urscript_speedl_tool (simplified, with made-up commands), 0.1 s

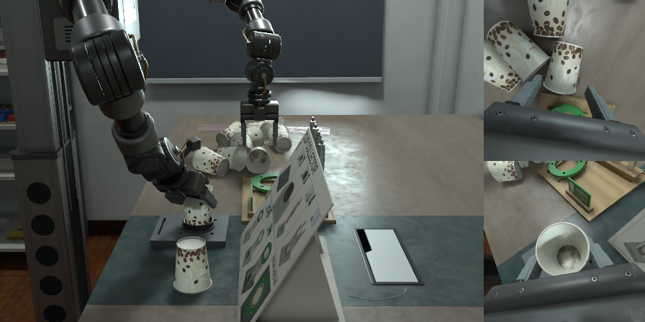R -108 540 1285, 33 70 64, 89 0 -46, 69. L 47 534 1713, 0 100 0, 100 0 -2, 79. Base. Camera 625, 0 33 94, 100 1 0

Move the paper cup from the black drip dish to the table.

right: speedl(in_tool([0.000, 0.000, 0.000, 0.00, 0.00, 0.00]), a=5)
right: rq_move(101)
left: speedl(in_tool([0.000, 0.000, 0.000, 0.00, 0.00, 0.00]), a=5)
left: rq_move(72)
set_base([0.000, 0.000, 0.00])
